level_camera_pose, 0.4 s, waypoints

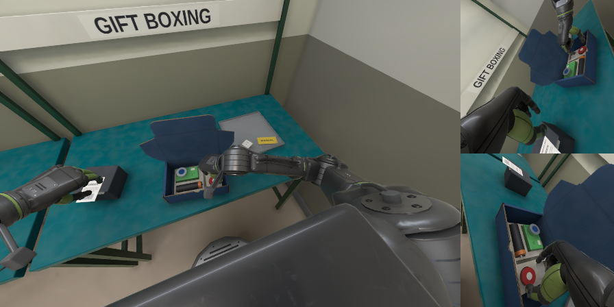R -69 529 279, 4 100 6, -82 0 57, 31, tips 15 15 124, 15 77 125, 7 45 63, -10 43 56, -22 42 51. L -391 408 183, -15 91 38, -55 24 -80, 13, tips 15 -27 124, 15 -66 126, 6 -44 74, -10 -40 66, -21 -39 60. Base. Head -20 53. Camera 585, 0 80 59, 100 0 0
R483632320504600506418500557031t500500500i500500500m500500500r500500500l500500500 L402602296485591538445524420013t500500500i500500500m500500500r500500500l500500500 B500500500 E500500

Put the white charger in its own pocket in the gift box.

R486621322506600507418501557039t500495501i500506500m500499509r500498509l501497507 Li500499500
